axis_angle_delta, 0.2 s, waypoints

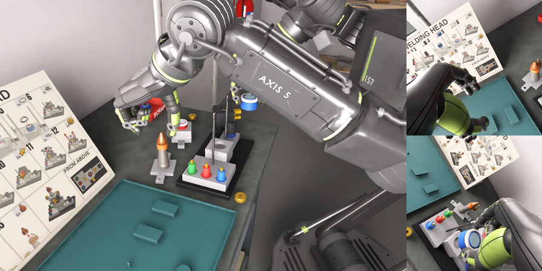R 443 39 232, -1 -16 -99, 99 -12 1, 18, tips 16 23 124, 15 68 125, 7 45 63, -10 43 56, -22 42 51. L 644 153 244, -9 -16 -98, -87 50 0, 44, tips 15 -17 124, 24 -76 125, 6 -76 126, -10 -41 66, -21 -39 59. Base. Camera 632 605 507, -13 -84 -53, -99 15 1

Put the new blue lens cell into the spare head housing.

right position: 1.6 -3.7 0.0; rotation: -0.01 0.01 -1.00 9.5; gripper: 0.3; thumb: 0.1 1.5 -0.4; index: 0.1 -1.5 -0.4; middle: 0.0 0.0 0.0; ring: 0.0 0.0 0.0; little: 0.0 0.0 0.0
left position: 0.0 0.0 0.0; rotation: 0.98 -0.05 0.19 0.1; thumb: 0.0 0.0 0.0; middle: 0.0 0.0 0.0; ring: 0.0 0.0 0.0; little: 0.0 0.0 0.0
base: 0.0 0.0 0.0
